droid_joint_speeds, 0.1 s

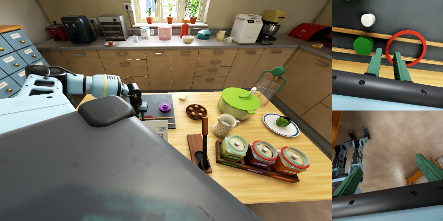R joints 16 103 9 116 -67 106 -151, 285 -460 351, -23 0 -97, 0 -100 0, 110. L joints 83 84 -98 105 -100 64 -117, 343 498 62, 0 0 -100, 64 -77 0, 24. Torso joints 495. Base. Head 42 46. Camera 103 54 621, 52 46 -72, 67 -74 0

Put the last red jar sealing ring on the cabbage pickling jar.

[0.00, 0.00, 0.00, 0.00, 0.00, 0.00, 0.00, 0.00, -0.07, -0.04, -0.03, -0.10, 0.00, -0.10, -0.04, 0.78, 0.000, 0.000, 0.000, 0.00, 0.00, 0.00]
